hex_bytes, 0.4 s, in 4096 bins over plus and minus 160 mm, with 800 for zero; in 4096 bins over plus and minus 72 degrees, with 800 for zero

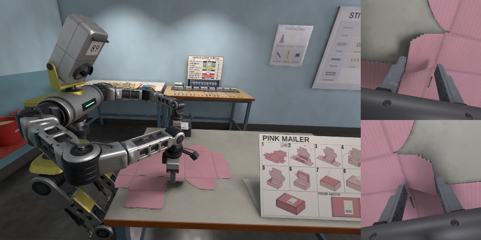R -12 484 548, 1 99 14, -3 14 -99, 47. L -4 484 870, 0 99 -14, -3 -14 -99, 47. Base. Camera 541, 1 39 92, 100 -4 0

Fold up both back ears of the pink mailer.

8086726F09157F982EAB68059997066EB7F87D3AAF800800800
